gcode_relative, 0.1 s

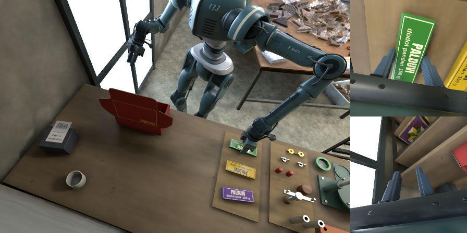R 405 -237 137, 49 1 -87, 0 100 1, 30. L 192 522 27, 0 0 -100, 86 52 0, 52. Base. Camera 762 599 878, -38 -42 -83, -80 60 6

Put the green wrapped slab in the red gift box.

T2 G91 G1 X1.6 Y-2.3 Z29.4 A0.0 B0.0 C0.0 S48.3
